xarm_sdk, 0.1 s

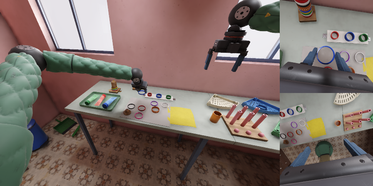R 710 -237 375, 0 0 -100, 0 -100 0, 110. L 829 178 108, 49 -8 -87, -16 -99 0, 59. Base. Camera 149 21 543, 81 21 -55, 25 -97 0
right.set_servo_cartesian([710.0, -237.0, 374.6, -180.0, 0.1, 0.0])
right.set_gripper_position(850)
left.set_servo_cartesian([828.8, 178.2, 107.5, 179.8, -30.1, -8.9])
left.set_gripper_position(455)
base.move(0.0, 0.0, 0.0)

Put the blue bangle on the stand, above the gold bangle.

right.set_servo_cartesian([710.5, -236.4, 374.3, -180.1, 0.1, 0.0])
left.set_servo_cartesian([847.5, 229.7, 138.2, 179.8, -30.0, -7.9])
left.set_gripper_position(430)
base.move(0.0, -0.1, 0.0)
